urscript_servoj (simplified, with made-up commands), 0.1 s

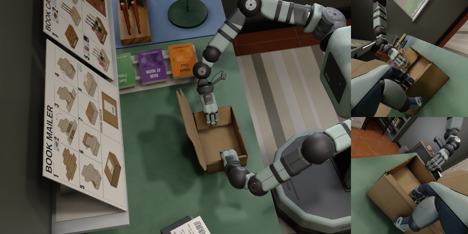R joints 108 27 37 80 2 -41 -99, 536 -100 41, -1 10 -100, 2 100 10, 42, tips 13 10 104, 17 64 105, 3 65 105, -11 63 102. L joints 116 21 7 77 -46 -42 -74, 532 132 82, 1 -22 -98, 1 98 -22, 34, tips 12 -16 105, 18 -63 105, 3 -63 106, -11 -63 102. Torso joints 635. Base. Camera 803 930 1653, -6 -55 -83, -97 21 -7
right: servoj([1.8911, 0.4654, 0.6468, 1.3935, 0.0275, -0.7082, -1.7207])
right: rq_move(122)
right: set_thumb([0.013, 0.010, 0.104])
right: set_index([0.017, 0.064, 0.105])
right: set_middle([0.003, 0.065, 0.105])
right: set_ring([-0.011, 0.063, 0.102])
left: servoj([2.0222, 0.3588, 0.1281, 1.3462, -0.8005, -0.7255, -1.2984])
left: rq_move(148)
left: set_thumb([0.012, -0.016, 0.105])
left: set_index([0.018, -0.063, 0.105])
left: set_middle([0.003, -0.063, 0.106])
left: set_ring([-0.011, -0.063, 0.102])
set_torso([0.635])
set_base([0.000, 0.000, 0.0000])

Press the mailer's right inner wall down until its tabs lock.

right: servoj([1.9317, 0.3875, 0.6028, 1.3971, 0.0935, -0.6727, -1.7047])
right: rq_move(153)
right: set_thumb([0.013, 0.017, 0.104])
right: set_index([0.017, 0.059, 0.105])
right: set_middle([0.003, 0.062, 0.105])
right: set_ring([-0.011, 0.059, 0.102])
left: servoj([2.0000, 0.3433, 0.1270, 1.3333, -0.7827, -0.7232, -1.2953])
left: rq_move(130)
left: set_thumb([0.012, -0.016, 0.104])
left: set_index([0.018, -0.063, 0.106])
left: set_middle([0.002, -0.075, 0.110])
left: set_ring([-0.011, -0.062, 0.102])
set_base([0.000, 0.000, -0.0003])
